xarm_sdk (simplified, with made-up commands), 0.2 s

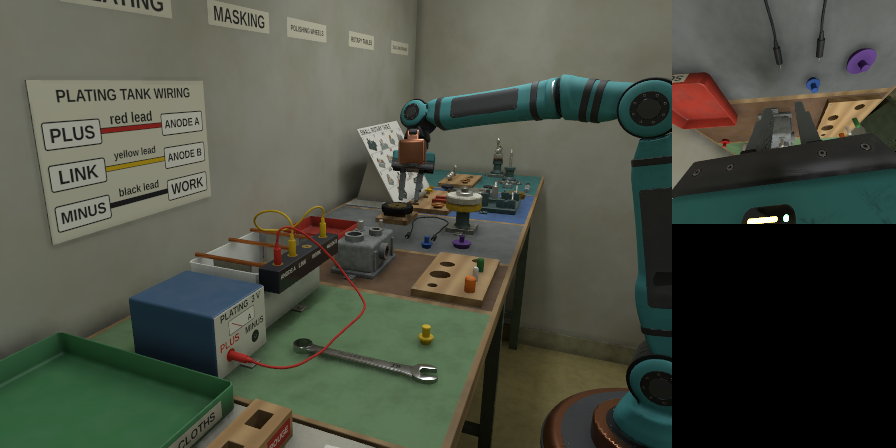R 696 -31 120, -5 43 -90, -98 -20 -4, 30. Camera 263 1226 415, 44 -85 -27, -89 -46 0
arm.set_servo_cartesian([696.3, -30.9, 120.4, -177.4, 25.3, -77.4])
arm.set_gripper_position(233)

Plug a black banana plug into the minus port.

arm.set_servo_cartesian([702.8, -68.0, 73.7, -180.1, 27.8, -82.1])
